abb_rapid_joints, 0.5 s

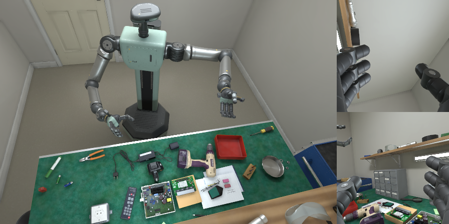R joints 26 27 -29 97 -16 23 135, 648 -15 1130, 46 78 41, 87 -50 -2, 91, tips 0 -55 145, 23 53 147, 0 53 147, -23 53 147. L joints 95 98 -89 112 15 -12 -93, 623 518 1377, 94 -4 35, -35 2 94, 65, tips 0 42 145, 23 -40 147, 0 -40 147, -23 -40 147. Torso joints 723. Camera 1168 194 2083, -56 3 -83, -8 99 9
T_ROB_R: MoveAbsJ [26.3,26.7,-29.1,97.5,-16.0,23.1,134.5], vmax, fine, tool0;
T_ROB_R: g_MoveTo 91.0;
T_ROB_R: Set_thumb [0.0,-55.3,144.9];
T_ROB_R: Set_index [23.0,53.4,146.8];
T_ROB_R: Set_middle [0.0,53.4,146.8];
T_ROB_R: Set_ring [-23.0,53.4,146.8];
T_ROB_L: MoveAbsJ [95.1,97.9,-88.8,112.5,14.8,-12.0,-92.6], vmax, fine, tool0;
T_ROB_L: g_MoveTo 64.6;
T_ROB_L: Set_thumb [0.0,42.0,144.8];
T_ROB_L: Set_index [23.0,-40.3,146.7];
T_ROB_L: Set_middle [0.0,-40.3,146.7];
T_ROB_L: Set_ring [-23.0,-40.3,146.7];
Set_torso [723.4];

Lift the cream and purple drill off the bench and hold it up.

T_ROB_R: MoveAbsJ [22.2,22.4,-27.9,101.3,-11.3,13.3,135.3], vmax, fine, tool0;
T_ROB_R: g_MoveTo 91.6;
T_ROB_R: Set_thumb [0.0,-55.7,144.8];
T_ROB_R: Set_index [23.0,53.8,146.8];
T_ROB_R: Set_middle [0.0,53.8,146.8];
T_ROB_R: Set_ring [-23.0,53.8,146.8];
T_ROB_L: MoveAbsJ [86.6,85.7,-97.2,99.8,39.2,-14.2,-77.8], vmax, fine, tool0;
T_ROB_L: g_MoveTo 65.2;
T_ROB_L: Set_thumb [0.0,42.2,144.7];
T_ROB_L: Set_index [23.0,-40.9,146.7];
T_ROB_L: Set_middle [0.0,-40.9,146.7];
T_ROB_L: Set_ring [-23.0,-40.9,146.7];
